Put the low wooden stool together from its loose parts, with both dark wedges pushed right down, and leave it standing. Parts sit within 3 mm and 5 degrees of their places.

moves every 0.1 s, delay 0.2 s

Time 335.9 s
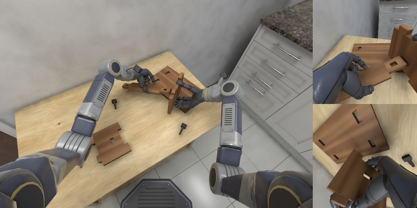C557 R525642358409504541503600498096t515486622i521610622m504609624r488609621l472603603e554630262 L493649369542589479459498409029t518484624i517425626m506455563r490457556l478458551e435620285 E500557

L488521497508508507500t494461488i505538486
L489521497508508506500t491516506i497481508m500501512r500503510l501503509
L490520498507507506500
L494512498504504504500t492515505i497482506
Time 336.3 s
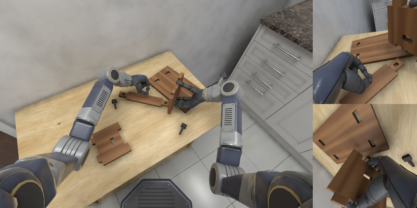C557 R525642358409504541503600498096t515486622i521610622m504609624r488609621l472603603e554630262 L487659369531594486448505415000t524459619i519451619m506455563r490457556l478458551e434621282 E500557

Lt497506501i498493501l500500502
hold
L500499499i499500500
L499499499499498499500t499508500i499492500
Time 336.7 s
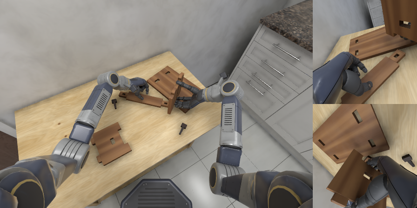C557 R525642358409504541503600498096t515486622i521610622m504609624r488609621l472603603e554630262 L485663369526596490443507418015t515474624i516432626m506456575r490460565l479461560e433622280 E500557

Rt498532504 L499499498497495497500t500516500i500484500
L499500498497493495500
L498500498497492495500
L498499498496492495500
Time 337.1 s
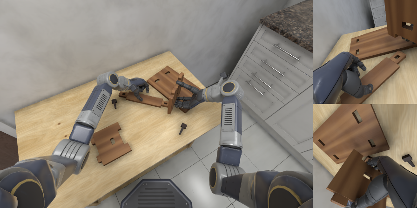C557 R525642358409504541503600498096t515485622i521609622m504609624r488609621l472603603e554630262 L485663369529595489447506415030t515484624i515421626m506456575r490460565l478461560e433623279 E500557

L499499498496493495500
L499499498496493496500
L498499497496492496500
L498499497497492495500
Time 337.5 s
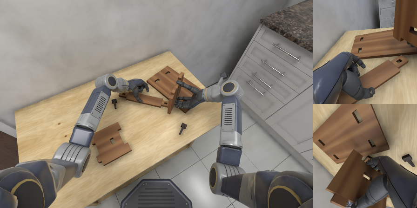C557 R525642358409504541503600498096t515484622i521608623m504608624r488608621l472603603e554630262 L484663368537592487458504410039t515490624i515416625m506456575r490460565l478461560e434624277 E500557

L498500498497493495500
L499501498497494496500
L499503498497494497500
L500506498498496498500
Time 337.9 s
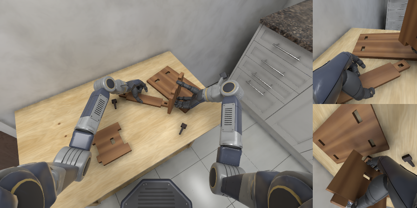C557 R525642358409504541503600498096t515484622i521608623m504608624r488608621l472603603e554630262 L484663368545588487469502405039t515490624i515416625m506456575r490460565l478461560e435625274 E500557

L500509498
L500511499
L500511499500500500500
L500507499
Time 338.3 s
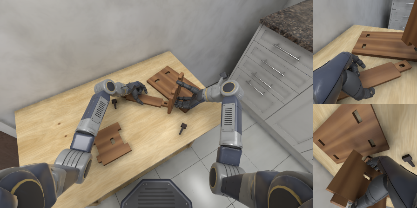C557 R525642358409504541503600498096t515484622i521608623m504608624r488608621l472603603e554630262 L484667367548587487473500404039t515490624i515416625m506456575r490460565l478461560e435626273 E500557

Rt499533504m500487502 L500503499
hold
hold
hold
hold
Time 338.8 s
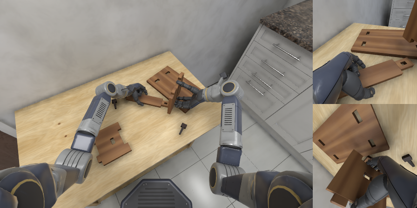C557 R525642358409504541503600498096t515485622i521609623m504608625r488608621l472603603e554630262 L484669367548587487473500404039t515490624i515416625m506456575r490460565l478461560e436626273 E500557

hold
Lt499500501
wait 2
Lt499500500
Lt499501500i499501500
L501501499t500493500i500510500
Lt500491500i500512500
Li500512500
L500501499t499501499i500502499
Lt500486498i502515497m500500498r500500499l500499499
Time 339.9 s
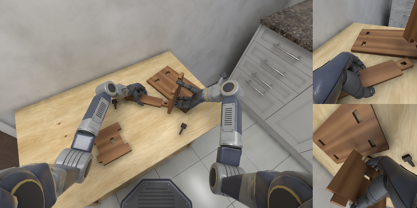C557 R525642358409504541503600498096t515485622i521609623m504608625r488608621l472603603e554630262 L484669367548587486473500404033t516488625i515423626m506456575r490460565l478461560e436626273 E500557

Lt501472494i503528492m500500497r500500497l501500497
Lt502462490i505534488m500500497l501499497
L500501499m500500497r500500497
Lt502461489i504536487m500500497r500500497l501499498
Li498536486m500500497l500500498
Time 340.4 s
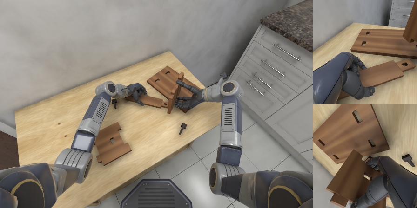C557 R525642358409504541503600498096t515485622i521609623m504608625r488608621l472603603e554630262 L484669367548587486473500404030t516487624i520426625m506456572r490460563l479461557e436626273 E500557

Ri499470505r501492502 L499493501t503462489m500500497r500500497l500500498
L498482503500501500500
L497471507500504499500t504462489m500500497r500499497l500499498
L497466510500507499500
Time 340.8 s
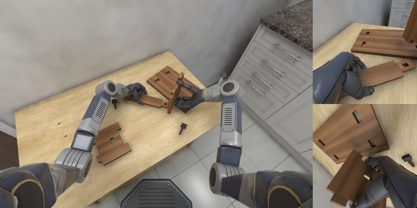C557 R525642358409504541503600498096t515485622i521609623m504608625r488608621l472603603e554630262 L484668368548587486473500404030t515486624i518426625m506456568r490460560l479460554e436626273 E500557

L498465512500508500500m500500497r500499498l500499498
L500466512500508500500
L503471507500506499500
L507477501500503499500t505462489m500499498r500499499l500499499
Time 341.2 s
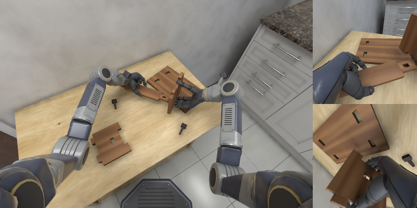C557 R525642358409504541503600498096t515485622i521608623m504608625r488608621l472603603e554630262 L483654372546587481463499407030t515486624i518426625m506456565r490459557l478459552e433621281 E500557

L507485498
hold
hold
hold
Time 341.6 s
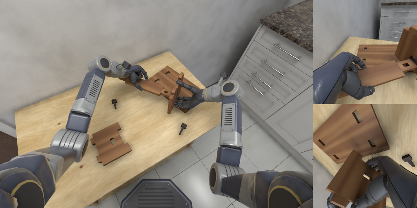C557 R525642358409504541503600498096t515485622i521608623m504608625r488608621l472603603e554630262 L485645373546586479459500409030t516486625i518426625m506455563r490458556l478458551e433618286 E500557

hold
L501498499499499501500
L502497499499498502500t505462489r500499499
L503496500499498503500
L504497499499498502500
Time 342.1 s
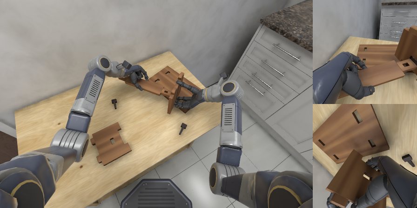C557 R525642358409504541503600498096t515485622i521608623m504608625r488608621l472603603e554630262 L485645373546586479460499408030t516486625i518426625m506455562r490458556l478458551e433618287 E500557

L504498498
L503499498
hold
hold
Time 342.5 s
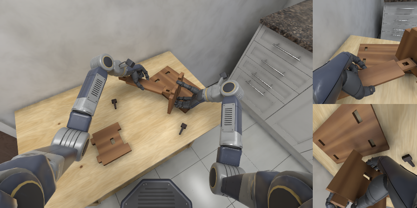C557 R525642358409504541503600498096t515485622i521608623m504608625r488608621l472603603e554630262 L486645373544587479463497407030t518486625i518426625m506455562r490457556l478458551e433618287 E500557

hold
L500498498500501500500
L500498498501502501500
L501499498
L502499498
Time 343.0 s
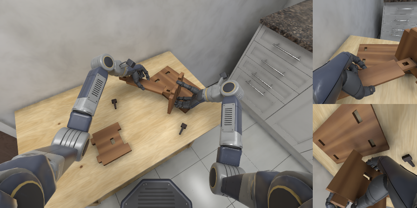C557 R525642358409504541503600498096t515485622i521608623m504608625r488608621l472603603e554630262 L487645373544587479462497408030t518486625i518426625m506455562r490457556l478458551e434618287 E500557

L504499497t505462489
L505499497
L505499497
L504499497
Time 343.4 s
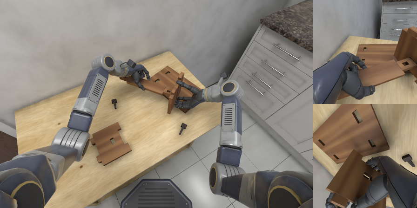C557 R525642358409504541503600498096t515485622i521608623m504608625r488608621l472603603e554630262 L488644373543588479461497408030t518486625i518426625m506455562r490457556l478458551e434618287 E500557

hold
L501499498
hold
Rt499533504r500493502
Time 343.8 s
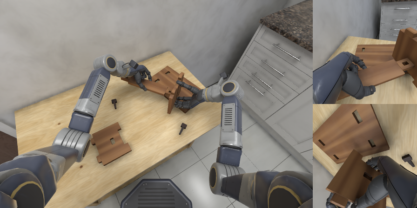C557 R525642358409504541503600498096t515485622i521608623m504608625r488608621l472603603e554630262 L489645372543588479461497408031t519486625i518426625m506455562r490457556l478458551e434618287 E500557

L501499499
L507499496e499500500
L514499493501500499500e501501499
L517499492
L516499492
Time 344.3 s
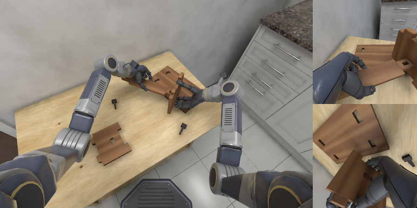C557 R525642358409504541503600498096t516485622i521608623m504608625r488608621l472603603e554630262 L491644371543588479461497408031t519486625i518426625m506455562r490457556l478458551e434618287 E500557

L513499493
L510499495
L505499497
hold
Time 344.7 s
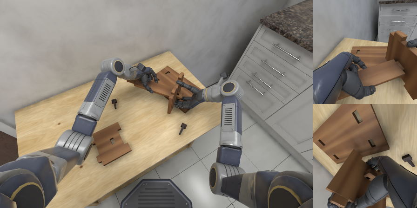C557 R525642358409504541503600498096t516485622i521608623m504608625r488608621l472603603e554630262 L498645368544587479460498408031t519486625i518426625m506455562r490457556l478458551e436619285 E500557

hold
R499499499501500502500 Lt503470493i501529491
R500500499502500504500 Lt501490499i500510498
R500500499502500504500 Lt500501500i500499500
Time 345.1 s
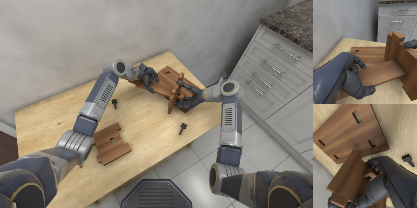C557 R525642358409504541503600498096t516485622i521608623m504608625r488608621l472603603e554630262 L499645368544587479461498408031t518486625i518426625m506455562r490457556l478458551e436619285 E500557

R500500498502500504500 Lt500502500i501498500
R500499498502500504500 Lt501503500i501497500
R500500499501501503500 Lt501503500i501497500
Lt499507499i499491500m500501505r500502504l501502503
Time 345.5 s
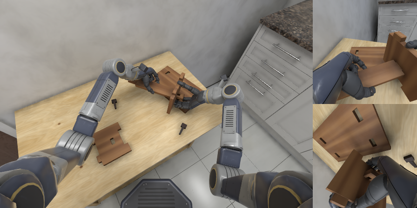C557 R525642357409497541497600501096t516485622i521609623m504608625r488608621l472603603e554631261 L499644368544587479461498408035t517489625i518424625m506455562r490457556l478458551e436619285 E500557

L499498499t498504500i498492500m500501506r500501503l500501503
R500498499 L494489501t498501500m500499507r500502507l500501504
L488480501501500500500t498498500i498498500m500500506r500501504l500501502
L481488490506498500500m500500505l501502504
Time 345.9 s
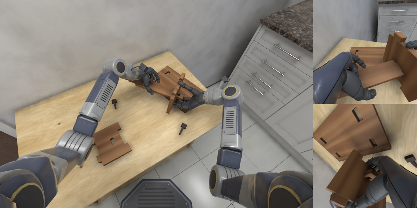C557 R525642358409495542495600501096t516485622i521609623m504608625r488608621l472603603e554631260 L499644368544587479461498408044t517495624i517415625m506456567r490459559l478459554e436619285 E500557

R500499498 L475502475513496501500m500501504r500500502
R500499494501505500500 L470512462518494502500r500500502l501501503
R501499490500511499500 L466514455520493503500r500500502
R500500483500515499500 L464514453520494505500r500500502l500500502
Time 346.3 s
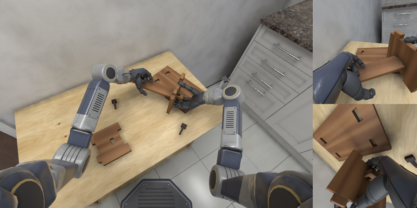C557 R526642357410495542495600501096t516485622i521609623m504608625r488608621l472603603e554631260 L489641362544590493465510407042t515493624i515414626m506456573r490460563l479461558e434624276 E500557

R498501477501515500500 L463515454518496507500r500500502
R495503467500508500500 L463515454515498509500
R494503462500500500500 L464515454512501510500
R496501467500492501500 L466514454507506512500
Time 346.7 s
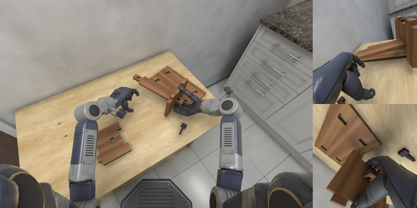C557 R525643350420497559497600502096t516485622i521609623m504608625r488608621l472603603e552633246 L473647344536590523470535411042t515493624i515414626m506456574r490460566l478461560e447633240 E500557

R500498476500486502500 L468514455503512514500
R504495486501486502500 L471513457498518515500
R505494492501488502500 L475511460494522515500
R504495496 L480509464491524514500
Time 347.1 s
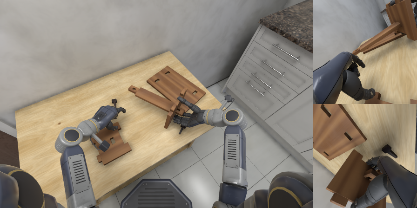C557 R524643337413496549496600501096t516485622i521609623m504608625r488608621l472603603e551633237 L458653325522593529454536419042t515493624i515414626m506456574r490460566l478461560e462628223 E500557

L485508469489524512500
R500499499500499501500 L490505475490521510500
Rt497533504m501486502 L493504481492518507500
L496503487494514505500
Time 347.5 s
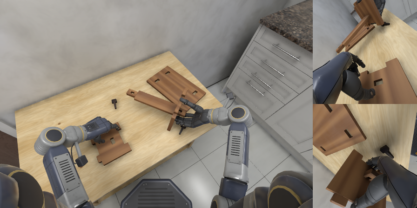C557 R525642335409495542495600502096t516485622i521609623m504608625r488608621l472603603e551633240 L449657310510599512424515437042t515493624i515414626m506456574r490460566l478461560e460630226 E500557

L497502491495509503500
L498500495497505502500
hold
hold
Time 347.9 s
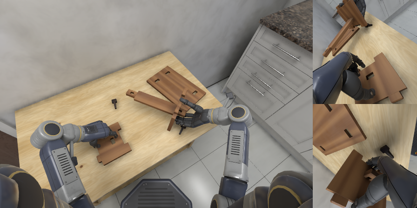C557 R525642336409494541495600501096t515485622i521608623m504608625r488608621l472603603e551633240 L447658305504600502413505451042t515493624i515414626m506456574r490460566l478461560e456631231 E500557

hold
Lt500501500i500498499m500500501
Lt500511500i501486497m499496512r500501505l501500501
Lt497528495i503471491m498473535r498491529l501500515
L500500499t498535488i505463485m497435538r496456547l497479540
Lt501531483m499422520r496421536l490439539
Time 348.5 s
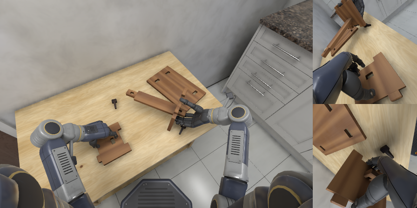C557 R525642336409494541495600501096t515485622i521608623m504608625r488608621l472603603e551633240 L447658304504600502413504451047t515495624i515410625m506456577r490460567l479461560e455631231 E500557

Lt502519486i503483490m500443501r498424512l489416508
Lt502508493m500474494r501450491l491436486
Lt500503497i501497497m500489495l499470480
Lm500494497r501492495l501492491
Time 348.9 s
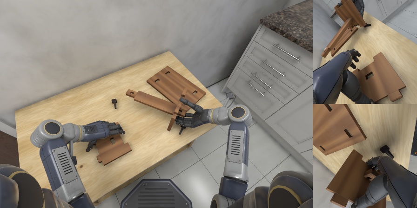C557 R525642336409494541495600501096t515485622i521608623m504608625r488608621l472603603e551633240 L447659304504600502413504451096t515534609i520374610m504380613r486390614l470406605e455631231 E500557

L501506499t500494506i500511509m500507507r501509508l504508507
Rt499533504 L502516500t500488510i500512510m500511510l503511511
L502521500i500512510m500512510r500512509l502505505
L501519499t500490506i500507505m500506504l500502502
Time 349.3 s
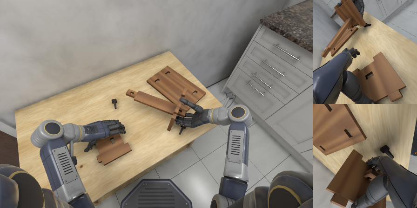C557 R525642336409494541495600501096t515485622i521608623m504608625r488608621l472603603e551633240 L447660304504600502413504451096t515535608i521372609m504371610r487372607l470378588e456631231 E500557

L500516499501499500500t500497502i500503501m500502500
L500513499t500493502i500508502m500504500
L500509499t500503498i500501500m500502501
Lt500501499i500499500
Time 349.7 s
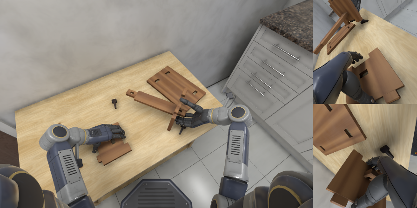C557 R525642336409494541495600501096t515485622i521609623m504608625r488608621l472603603e551633240 L448668305504600502413504451096t515522618i521385619m504383619r487384616l472387596e457631229 E500557

Lt500497501m500499500
L500500499t500484506i500506503m500504501
Lt500499501i500499500m500499500
Lt500494502i500503501m500502501r500506504l500505504
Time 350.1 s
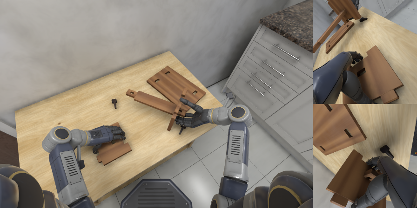C557 R525642336409494541495600501096t515485622i521609623m504608625r488608621l472603603e551633240 L448671305504600502413505451096t515522618i521386619m504385620r487384616l471387596e457631228 E500557

Lt500482504i500508502m500505501l500506504
L500500499t501467505i500517504m500510502r500506503
Lt501466504i500516504m500510502r500503502
Lt501468504l500501501
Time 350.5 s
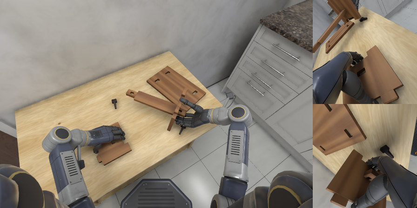C557 R525642336409494541495600501096t515485622i521609623m504608625r488608621l472603603e551633240 L448670305503600502413504451096t515516620i521390621m504387621r487388619l471391599e457631228 E500557

Li499516504r500505502
Lm500507502r500507502
Lr500507502
R499498498500501500500 L500495500499500498500t501467503i499517504m500508502l500501501
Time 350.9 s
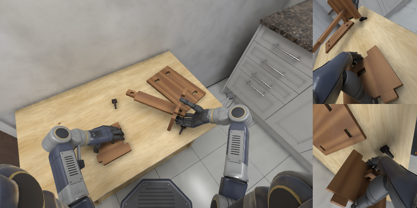C557 R525642336409494541495600501096t515485622i521609623m504608625r488608621l472603603e551633240 L448670305503600502413503451096t515513621i521391621m504391621r487390620l471393601e457631229 E500557

R498497495500502500500t500533504m499486501 L500484500497498498500
R496496492500503501500 L498473501492494498500
R496496490500503501500 L495465503484488498500t499469503i500519505
R495496489499503501500 L493464506480486498500
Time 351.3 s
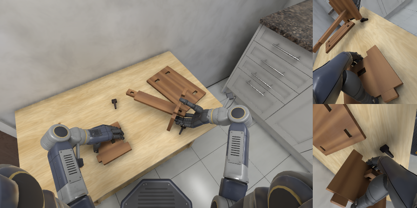C557 R525641335410495542495600501096t515485622i521609623m504608625r488608621l472603603e551633239 L448667305504600500414503450096t516512622i520391621m504391622r487391621l472395602e456631230 E500557

R494497487499504500500 L492468509480486498500t497469502i500520505m501510502r501507502
R494497487499504500500 L494475509484488498500e475501531
R495497487499504501500 L497482507490492499500e474499518
R495498486499503501500t498533504m501486502r501494501 L496489503492495500500t496470502i500522505r501508502e471497508
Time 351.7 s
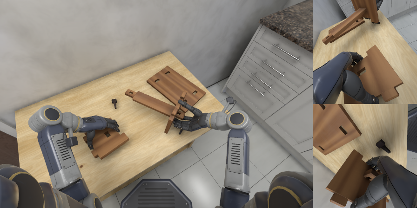C557 R523640331412495547494600500096t516485622i521609623m504608625r487608622l472603603e550632232 L445653307509596474425490435096t517511622i520390621m504390622r487390621l472396602e447633243 E500557

R495499484499503501500 L494487504488493499500e460493510
R494499484500503501500 L492481508484490499500e447488516
R493500485500503501500 L489477514480486499500e438479524
R492501485499503500500 L488475518476484499500e439471530
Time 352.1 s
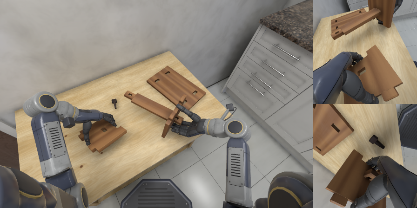C557 R521640325415496552494600498096t516485622i521609623m504608625r488608621l472603603e549630223 L443646309514590460432479430096t516511623i521389621m504389622r487389620l472396602e434632249 E500557

R492501485 L487475521475483500500t497471502e447465533
R492501485500501500500 L487476523476483501500e457463533
R492502485t497533504 L487479524476483501500e464461532
R492502485 L488483525476483501500e470459531
